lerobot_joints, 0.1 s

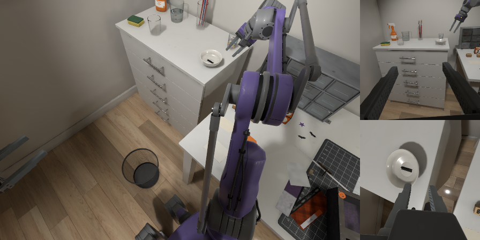R joints 65 26 89 32 70 14, 325 -714 980, 44 -10 -89, -90 -12 -43, 31. L joints 21 14 116 88 97 81, 449 110 1025, 23 -97 -7, -97 -23 3, 80. Torso joints 216. Camera 9 -50 1477, 38 -38 -84, -71 -70 0
{"right_j1.pos": 65.0, "right_j2.pos": 26.0, "right_j3.pos": 89.1, "right_j4.pos": 31.7, "right_j5.pos": 70.2, "right_j6.pos": 14.0, "right_grip.pos": 39, "left_j1.pos": 20.6, "left_j2.pos": 13.8, "left_j3.pos": 115.8, "left_j4.pos": 88.3, "left_j5.pos": 96.8, "left_j6.pos": 81.5, "left_grip.pos": 100, "t1.pos": 215.7}

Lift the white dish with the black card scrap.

{"right_j1.pos": 62.5, "right_j2.pos": 28.5, "right_j3.pos": 88.8, "right_j4.pos": 27.3, "right_j5.pos": 67.3, "right_j6.pos": 13.3, "right_grip.pos": 39, "left_j1.pos": 20.5, "left_j2.pos": 13.8, "left_j3.pos": 115.8, "left_j4.pos": 88.3, "left_j5.pos": 96.8, "left_j6.pos": 81.5, "left_grip.pos": 100, "t1.pos": 215.7}
